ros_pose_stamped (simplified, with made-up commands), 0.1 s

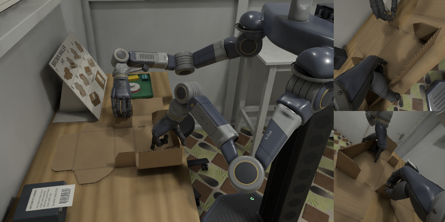R 592 -118 63, 2 24 -97, 1 97 24, 0, tips 16 40 123, 21 55 121, 4 55 121, -13 55 118, -28 82 109. L 455 47 25, -22 6 -97, -94 26 23, 69, tips 16 8 122, 15 -108 123, 7 -44 74, -10 -40 66, -22 -39 59. Base. Camera 595 849 678, -14 -84 -53, -99 16 0
right_pose: {position: {x: 0.5920, y: -0.1184, z: 0.0628}, orientation: {x: 0.006, y: 0.993, z: 0.121, w: 0.009}}
right_gripper: {position: 0.0000}
right_thumb: {thumb_x: 0.0159, thumb_y: 0.0402, thumb_z: 0.1232}
right_index: {index_x: 0.0212, index_y: 0.0547, index_z: 0.1213}
right_middle: {middle_x: 0.0042, middle_y: 0.0550, middle_z: 0.1205}
right_ring: {ring_x: -0.0131, ring_y: 0.0553, ring_z: 0.1178}
right_little: {little_x: -0.0278, little_y: 0.0825, little_z: 0.1095}
left_pose: {position: {x: 0.4546, y: 0.0469, z: 0.0253}, orientation: {x: 0.601, y: -0.791, z: -0.090, w: 0.071}}
left_gripper: {position: 0.0692}
left_thumb: {thumb_x: 0.0156, thumb_y: 0.0083, thumb_z: 0.1224}
left_index: {index_x: 0.0152, index_y: -0.1079, index_z: 0.1227}
left_middle: {middle_x: 0.0065, middle_y: -0.0439, middle_z: 0.0740}
left_ring: {ring_x: -0.0099, ring_y: -0.0402, ring_z: 0.0659}
left_little: {little_x: -0.0215, little_y: -0.0393, little_z: 0.0595}
base: {forward: 0.0000, left: 0.0000, turn_left: 0.000}

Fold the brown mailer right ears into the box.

right_pose: {position: {x: 0.5711, y: -0.1163, z: 0.0645}, orientation: {x: 0.016, y: 0.989, z: 0.121, w: 0.083}}
right_thumb: {thumb_x: 0.0164, thumb_y: 0.0513, thumb_z: 0.1192}
right_index: {index_x: 0.0209, index_y: 0.0508, index_z: 0.1195}
right_middle: {middle_x: 0.0044, middle_y: 0.0512, middle_z: 0.1182}
right_ring: {ring_x: -0.0120, ring_y: 0.0526, ring_z: 0.1165}
right_little: {little_x: -0.0273, little_y: 0.0826, little_z: 0.1094}
left_pose: {position: {x: 0.4530, y: 0.0482, z: 0.0162}, orientation: {x: 0.601, y: -0.789, z: -0.105, w: 0.079}}
left_gripper: {position: 0.0681}
left_thumb: {thumb_x: 0.0150, thumb_y: 0.0080, thumb_z: 0.1224}
left_index: {index_x: 0.0160, index_y: -0.1100, index_z: 0.1206}
left_middle: {middle_x: 0.0065, middle_y: -0.0439, middle_z: 0.0741}
left_little: {little_x: -0.0214, little_y: -0.0392, little_z: 0.0590}
